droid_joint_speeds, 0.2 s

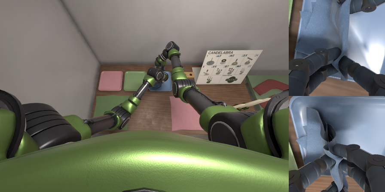R joints -2 36 51 42 -100 92, 618 -128 90, -21 1 -98, 11 -99 -3, 0, tips 0 -8 144, 12 3 145, -12 4 147. L joints -37 15 83 21 -62 124, 532 -129 89, 26 4 -96, 11 -99 -1, 0, tips 0 9 144, 12 -3 147, -12 -2 146. Torso joints 663. Base. Head 0 69. Camera 91 -1 882, 36 0 -93, 0 -100 0

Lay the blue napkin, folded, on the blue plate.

[0.09, 0.05, -0.21, -0.05, 0.07, -0.15, 1.00, 0.000, 0.000, 0.000, 0.000, 0.000, 0.000, 0.000, 0.000, 0.000, -0.06, 0.08, -0.25, 0.06, 0.20, 0.01, 1.00, 0.000, 0.000, 0.000, 0.000, 0.000, 0.000, 0.000, 0.000, 0.000, 0.000, 0.000, 0.000, 0.00, 0.00, 0.00]
